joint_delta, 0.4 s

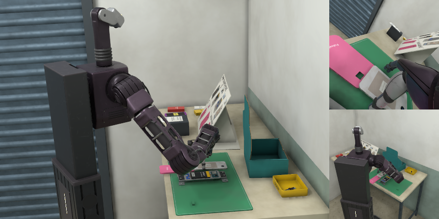R joints 21 36 -39 103 59 -64 -27, 426 -83 825, -4 2 -100, 45 89 0, 81, tips 12 -10 103, 20 90 104, 5 89 105, -8 34 55, -18 33 50. Torso joints 722. Base. Camera -600 -1615 1681, 46 83 -31, 86 -50 -5

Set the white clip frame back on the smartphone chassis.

R487487508480491509483500i500500500m500500500r500500500l500500499 B500500500
